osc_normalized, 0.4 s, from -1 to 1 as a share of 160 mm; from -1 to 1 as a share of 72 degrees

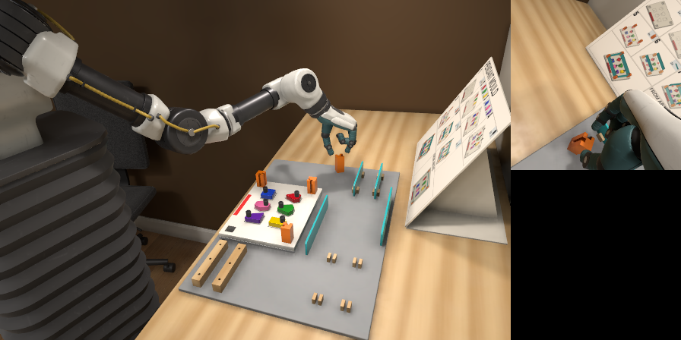R 617 -412 75, 0 0 -100, 76 -65 -1, 17, tips 15 24 125, 15 69 126, 7 43 74, -10 41 65, -21 39 60. Base. Camera -185 -914 559, 60 63 -49, 68 -73 -10

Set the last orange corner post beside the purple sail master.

[-0.003, 0.000, -0.108, 0.000, 0.000, 0.000, 0.64, 0.000, 0.000, 0.000, 0.000, 0.000, 0.000, 0.000, 0.000, 0.000, 0.000, 0.000, 0.000, 0.000, 0.000, 0.000, 0.000, 0.000, 0.000]
